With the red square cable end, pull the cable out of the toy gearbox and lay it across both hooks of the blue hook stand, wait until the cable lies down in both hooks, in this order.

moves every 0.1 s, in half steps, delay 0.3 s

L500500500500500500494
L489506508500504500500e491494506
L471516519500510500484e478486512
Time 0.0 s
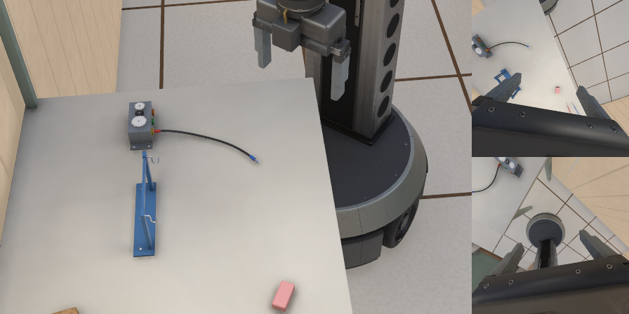C549 R455689558500600500419500559110e405619595 L512691451500600500581500441110e568619476

L445526535500520500500e457480521
L425536548500526500488e441488522
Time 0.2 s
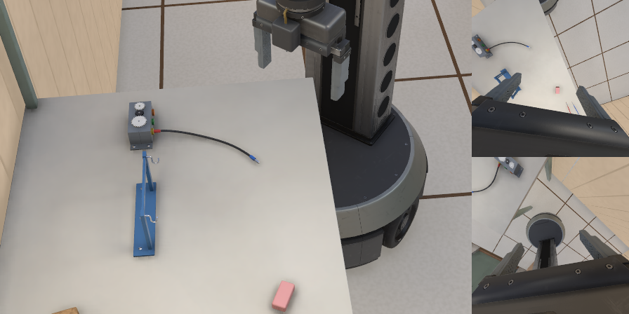C549 R455689558500600500419500559110e405619595 L512691451500600500581500441110e568619476

L412544555500530500500e428504518
L410546557500532500489
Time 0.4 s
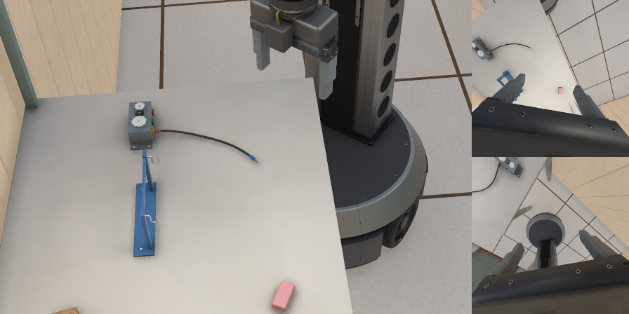C549 R455689558500600500419500559110e405619595 L508693454500600500578500437094e566618477

L410546557500532500500
L410546557500532502490
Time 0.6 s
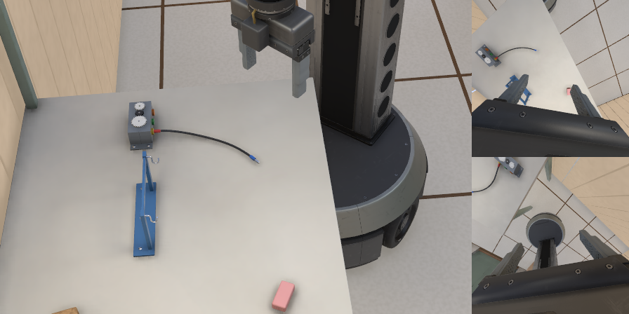C549 R455689558500600500419500559110e405619595 L500696459500600500572500430084e560616480

L410548557500532502500
L408548557500532502490e416528530
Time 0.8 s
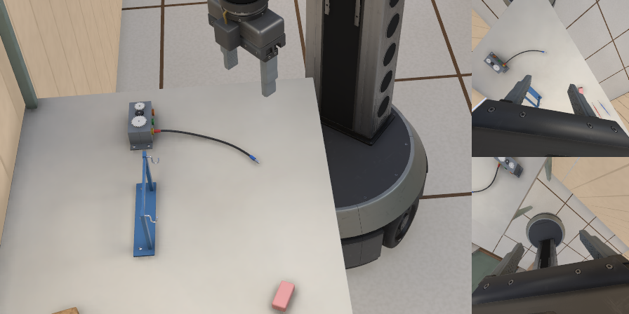C549 R454689558500600500419500559110e405619595 L492701464501600500564500423073e553618481

L412552555500532500500e413530536
L415558554500534500491e417536536
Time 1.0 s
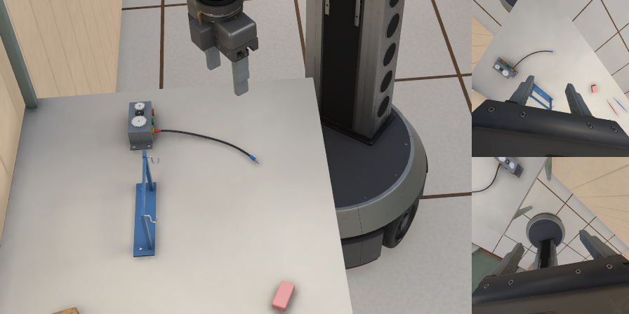C549 R455689558500600500419500559110e405619595 L485704468501600500557500418063e545620482

L421570549500534502500e422546531
L430580544500534502494
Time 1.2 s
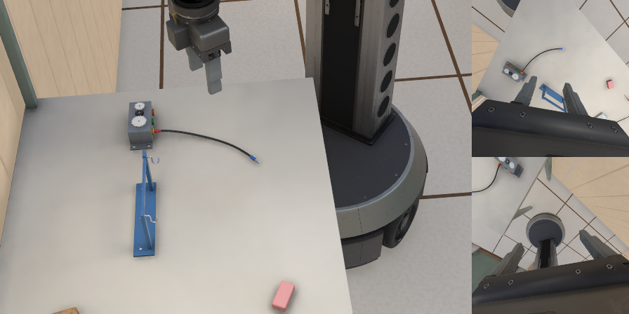C549 R455689558500600500419500559110e405619595 L474710475500600500546500411053e536623485

L443592535498534500500
L452600530498532500496
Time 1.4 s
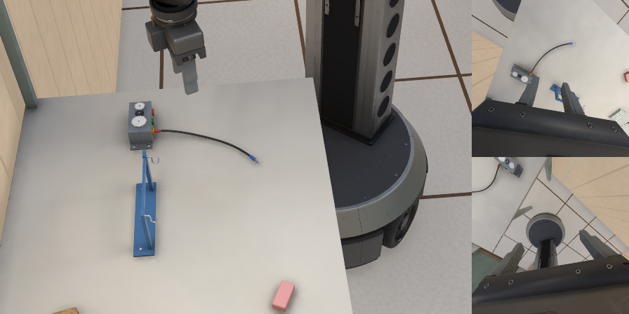C549 R454689558500600500419500559110e405619595 L466716480501600500535500406044e528627489

L463594522500528502500
L472578517500524502500e470568503
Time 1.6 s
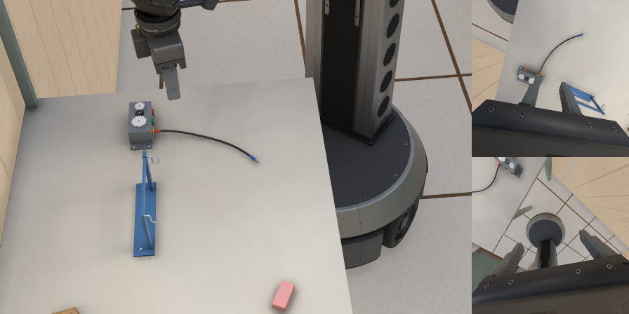C549 R455689558500600500419500559110e405619595 L459724485500600501524501403038e520632492

L485548510500516502500e482548499
L495522505e491528497
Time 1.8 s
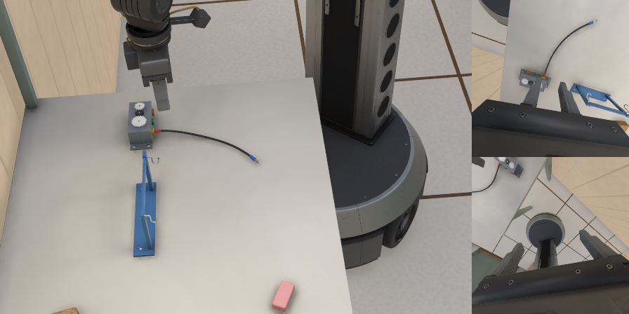C549 R454689558500600500419500559110e405619595 L455734487501600500514500401034e514638494

hold
hold
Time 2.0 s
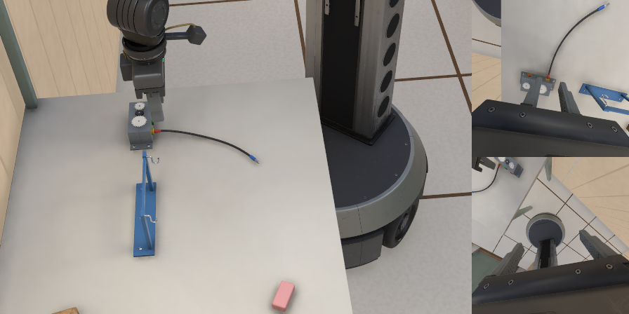C549 R454689558500600500419500559110e405619595 L452742489500600500506500400034e511645495

hold
L500518500500500500496
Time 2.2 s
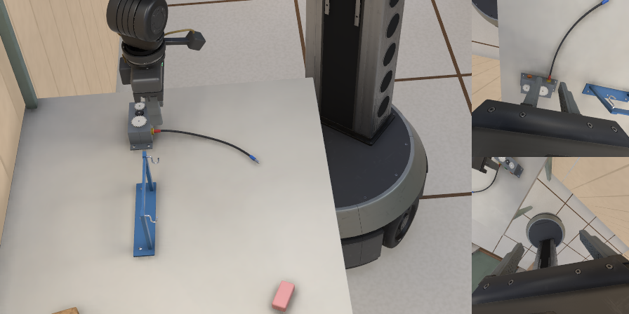C549 R455689558500600500419500559110e405619595 L452743489500600500504500400034e510648495

L502536502498500500492
L502550502
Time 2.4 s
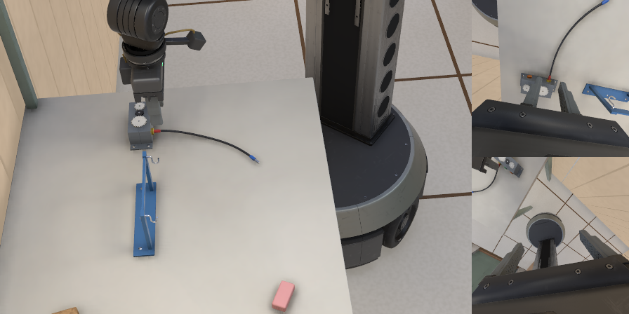C549 R455689558500600500419500559110e405619595 L452743489500600500504500400034e510649495

L502550500
L502542502500498500500
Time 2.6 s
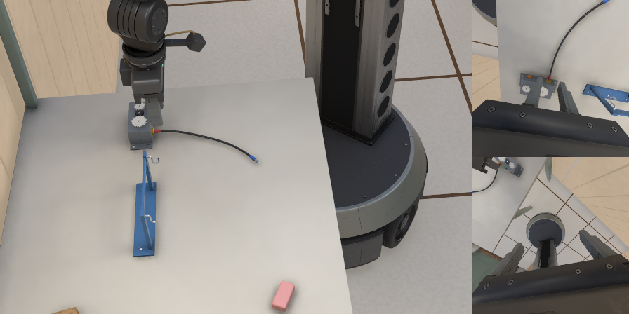C549 R455689558500600500419500559110e405619595 L452744489500600500504500400031e510649494

L500530500
L500516500
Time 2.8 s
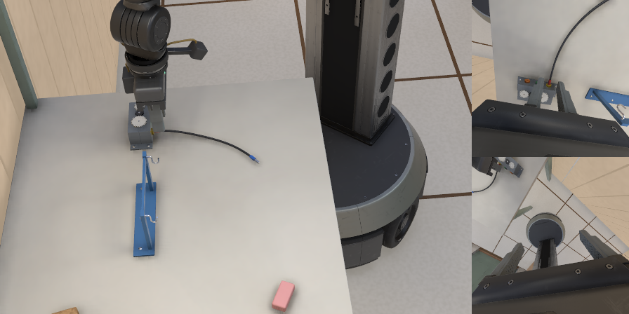C549 R455689558500600500419500559110e405619595 L452750489500600500504500400026e509652494

hold
hold
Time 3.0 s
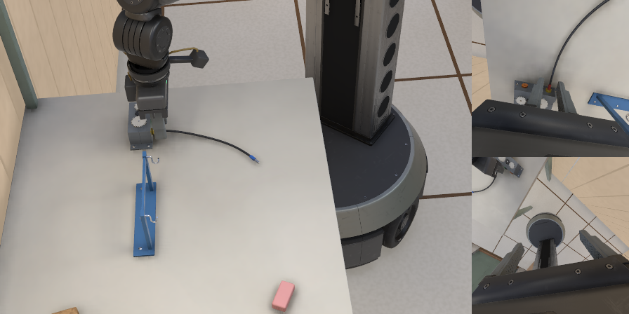C549 R454689558500600500419500559110e405619595 L452754489500600500505500400026e509656494

L500500502500500500474
hold
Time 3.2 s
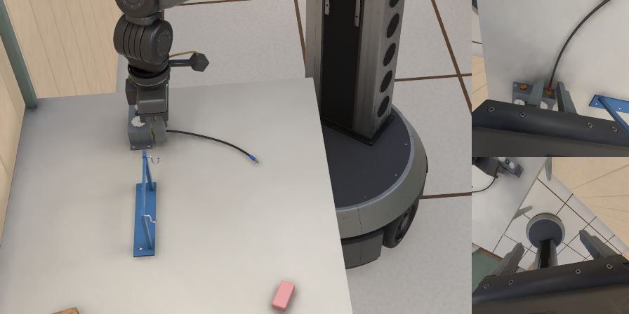C549 R455689558500600500419500559110e405619595 L452755489500600500505500400026e508657494

hold
hold
hold
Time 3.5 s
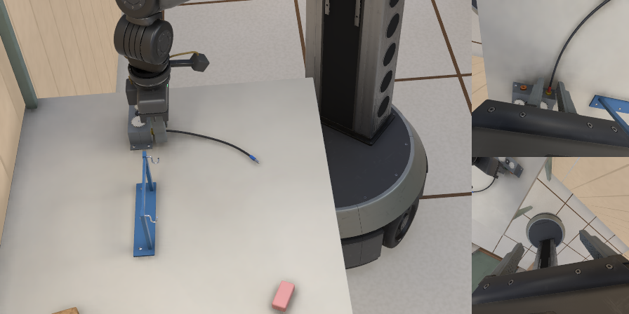C549 R455689558500600500419500559110e405619595 L452755489500600500505500400026e508657494

L500498500
hold
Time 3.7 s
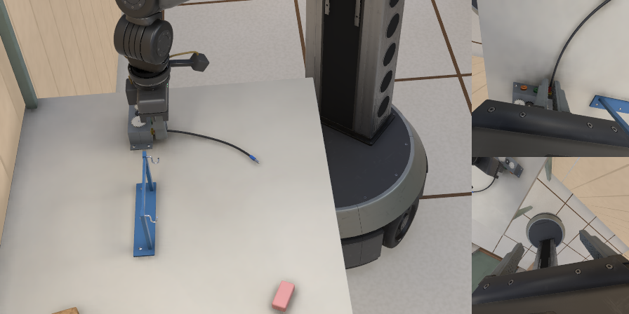C549 R455689558500600500419500559110e405619595 L452755489500600499505499400005e508657494

hold
hold
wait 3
